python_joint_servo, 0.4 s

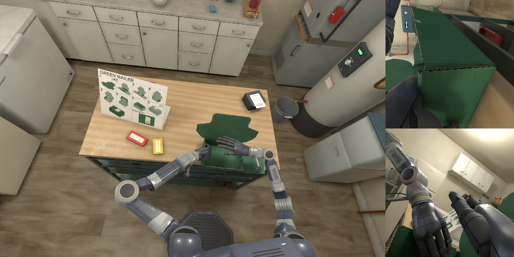R joints 31 50 -50 79 111 -66 -55, 519 6 995, 1 73 -69, 19 67 72, 30, tips 56 104 75, 27 143 97, 4 154 102, -17 145 97, -40 123 85. L joints 53 94 -107 101 97 -17 -66, 557 116 915, 71 -3 -70, 4 100 0, 3, tips 14 -39 122, 22 -57 124, 4 -58 124, -13 -58 121, -27 -58 109. Torso joints 514. Base. Camera 159 255 1972, 45 -6 -89, 5 -99 9
right.servo_j([0.547, 0.874, -0.874, 1.376, 1.936, -1.145, -0.968])
right.gripper.move(0.030)
right.move_thumb(0.056, 0.104, 0.075)
right.move_index(0.027, 0.143, 0.097)
right.move_middle(0.004, 0.154, 0.102)
right.move_ring(-0.017, 0.145, 0.097)
right.move_little(-0.040, 0.123, 0.085)
left.servo_j([0.917, 1.644, -1.870, 1.755, 1.694, -0.290, -1.149])
left.gripper.move(0.003)
left.move_thumb(0.014, -0.039, 0.122)
left.move_index(0.022, -0.057, 0.124)
left.move_middle(0.004, -0.058, 0.124)
left.move_ring(-0.013, -0.058, 0.121)
left.move_little(-0.027, -0.058, 0.109)
torso.move(0.514)
base.move(0.000, 0.000, 0.000)

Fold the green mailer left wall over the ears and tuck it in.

right.servo_j([0.543, 0.879, -0.872, 1.367, 1.939, -1.146, -0.969])
right.move_index(0.027, 0.144, 0.097)
right.move_little(-0.040, 0.122, 0.085)
left.servo_j([0.917, 1.597, -1.890, 1.737, 1.686, -0.282, -1.194])
left.gripper.move(0.000)
left.move_thumb(0.017, -0.050, 0.119)
left.move_index(0.020, -0.053, 0.123)
left.move_middle(0.004, -0.055, 0.123)
left.move_ring(-0.012, -0.057, 0.121)
torso.move(0.513)
